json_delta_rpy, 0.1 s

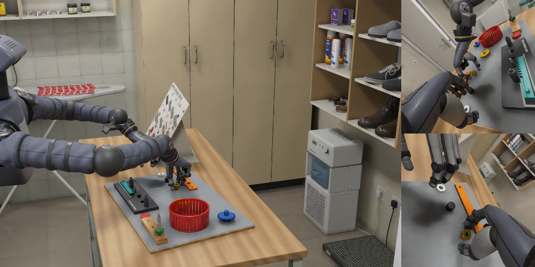R 632 21 33, 0 0 -100, 64 77 0, 37, tips 15 21 124, 24 73 125, 6 73 125, -10 40 66, -21 39 60. L 536 143 78, 18 -18 -97, -69 68 -26, 45, tips 15 -17 124, 21 -77 126, 4 -77 125, -12 -78 122, -27 -80 109. Base. Camera 399 -1708 828, 18 93 -32, 98 -19 -1

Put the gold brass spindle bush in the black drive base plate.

{"right": {"grip": 0.28}}
